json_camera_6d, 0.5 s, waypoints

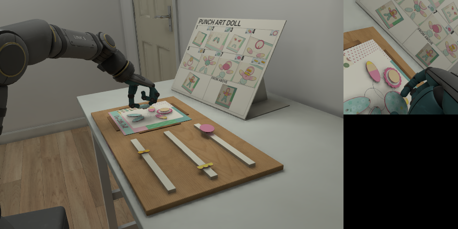R -79 -21 895, 6 93 36, 92 -20 35, 17, tips 14 19 91, 14 59 91, 5 38 53. Camera 1129, -7 -93 -36
{"arm": {"position": [-0.079, -0.021, 0.895], "rotation": [-0.395, -0.307, 0.866, 0.916, -0.197, 0.348], "gripper": 0.017, "thumb": [0.014, 0.019, 0.091], "index": [0.014, 0.059, 0.091], "middle": [0.005, 0.038, 0.053]}}

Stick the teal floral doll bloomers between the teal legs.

{"arm": {"position": [-0.081, -0.017, 0.920], "rotation": [-0.397, -0.310, 0.864, 0.916, -0.202, 0.348], "gripper": 0.002, "thumb": [0.014, 0.022, 0.089], "index": [0.015, 0.053, 0.089], "middle": [0.005, 0.038, 0.053]}}
